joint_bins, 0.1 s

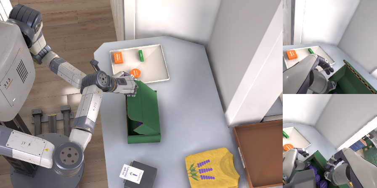R joints 75 1 -94 97 35 -67 68, 471 198 1106, 9 7 -99, 78 61 11, 6, tips 15 36 125, 23 58 126, 6 57 125, -10 40 66, -22 39 59. L joints -14 15 -19 116 -51 -73 141, 472 291 996, 84 2 -55, 3 -100 1, 22, tips 15 -28 125, 23 -65 125, 7 -66 126, -10 -41 65, -22 -39 60. Torso joints 894. Base. Camera 717 -521 2443, -12 47 -87, 96 28 2

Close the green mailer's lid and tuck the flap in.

128 127 128 127 128 128 128 16 128 128 128 128 128 128 128 128 128 128 128 128 128 128 128 123 137 131 133 137 130 128 60 128 128 128 128 128 128 128 128 128 128 128 128 128 128 128 128 128 128 128
